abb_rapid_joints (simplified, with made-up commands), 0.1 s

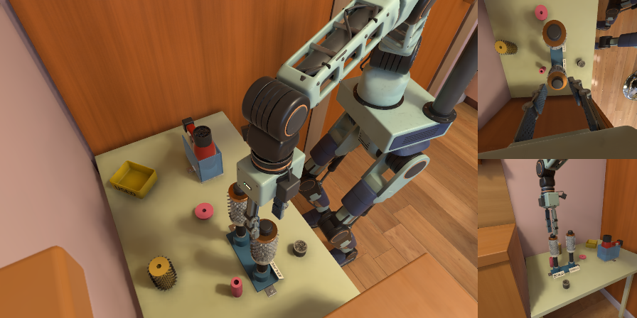R joints -42 41 -18 64 12 77 95, 541 323 1055, 0 0 -100, -94 -34 0, 54. Torso joints 354. Camera 687 610 1606, -20 -62 -76, -94 33 -2
MoveAbsJ [-42.2,40.6,-18.1,64.0,12.0,77.0,95.4], v10, fine, tool0;
g_MoveTo 53.6;
Set_torso [353.9];

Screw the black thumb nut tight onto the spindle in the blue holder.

MoveAbsJ [-41.7,40.0,-18.2,59.0,11.7,82.7,95.9], v300, fine, tool0;
